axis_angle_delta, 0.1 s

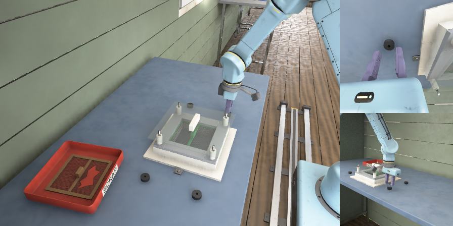R 435 -259 46, -1 1 -100, 1 100 1, 35. Base. Camera 337 546 585, 31 -75 -58, -92 -38 0

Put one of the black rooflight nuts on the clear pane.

position: -0.1 0.0 -2.1; rotation: -0.52 -0.54 -0.67 0.1
base: 0.0 0.0 0.0
